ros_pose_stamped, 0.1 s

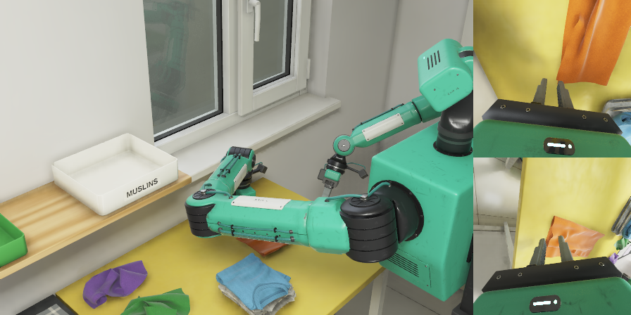R 547 -196 826, -7 51 -86, -49 73 48, 26. L 661 66 842, 0 1 -100, -98 19 0, 22. Base. Camera -458 1077 1907, 65 -58 -49, -67 -75 0
right_pose: {position: {x: 0.5468, y: -0.1960, z: 0.8256}, orientation: {x: -0.252, y: 0.930, z: 0.264, w: 0.032}}
right_gripper: {position: 0.0260}
left_pose: {position: {x: 0.6612, y: 0.0659, z: 0.8423}, orientation: {x: -0.635, y: 0.772, z: 0.003, w: 0.005}}
left_gripper: {position: 0.0220}
base: {forward: 0.0000, left: 0.0000, turn_left: 0.000}

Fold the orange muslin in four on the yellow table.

right_pose: {position: {x: 0.5461, y: -0.1978, z: 0.8255}, orientation: {x: -0.187, y: 0.936, z: 0.298, w: 0.024}}
left_pose: {position: {x: 0.6612, y: 0.0658, z: 0.8424}, orientation: {x: -0.635, y: 0.772, z: 0.002, w: 0.005}}
base: {forward: -0.0001, left: 0.0001, turn_left: 0.000}
